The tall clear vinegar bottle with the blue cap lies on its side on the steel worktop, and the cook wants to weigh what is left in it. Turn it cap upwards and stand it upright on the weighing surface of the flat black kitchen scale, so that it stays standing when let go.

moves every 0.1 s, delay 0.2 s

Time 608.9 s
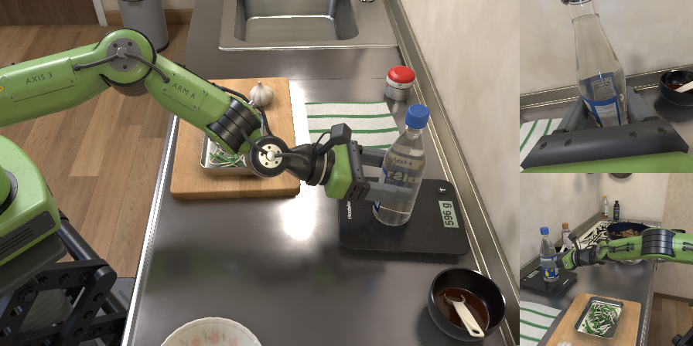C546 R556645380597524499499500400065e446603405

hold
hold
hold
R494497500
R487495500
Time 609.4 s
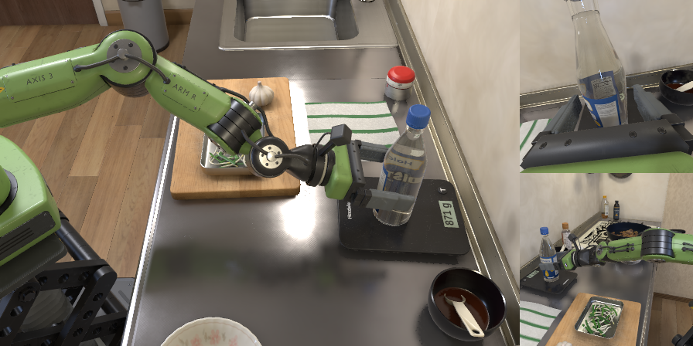C546 R556646380597524499499500400094e446603405

R477491501
R467486501
R459480502e485467519
R456475502
R459471501
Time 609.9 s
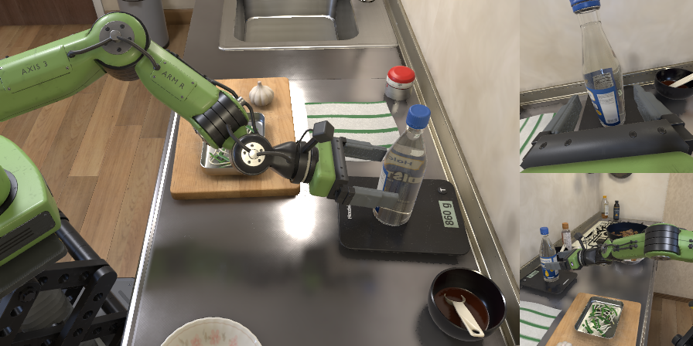C546 R548643380597524499499500400094e443597411

R466468501
R475471500
R485478500
R492486500
hold
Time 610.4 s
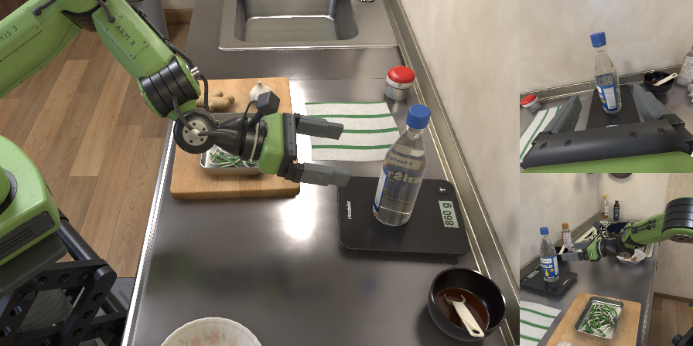C546 R529630380597524498498500400094e433579418

R499497499
hold
R499498499
hold
hold
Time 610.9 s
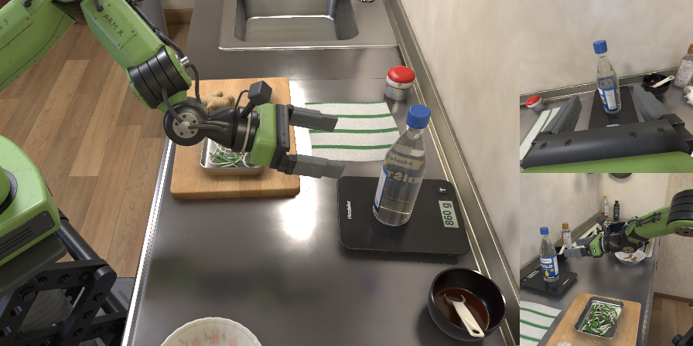C546 R527626381597524499499500400094e432576418

hold
hold
hold
hold
hold
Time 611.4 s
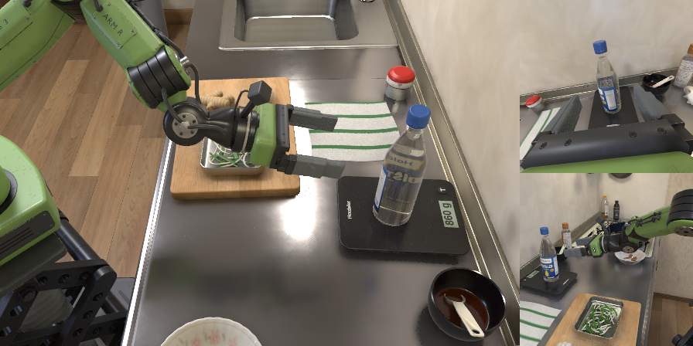C546 R527626380597524499499500400094e432576418

hold
hold
hold
hold
hold
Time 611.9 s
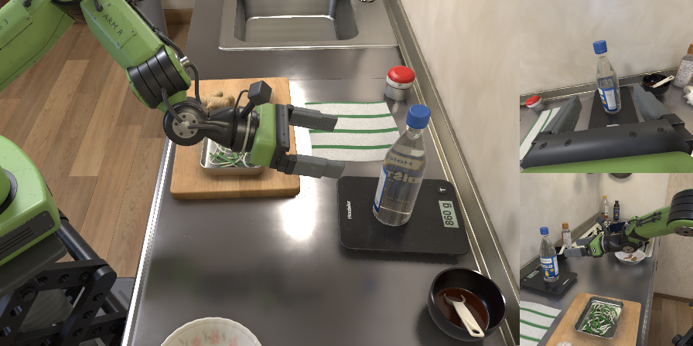C546 R527626380597524499499500400094e432576418

done
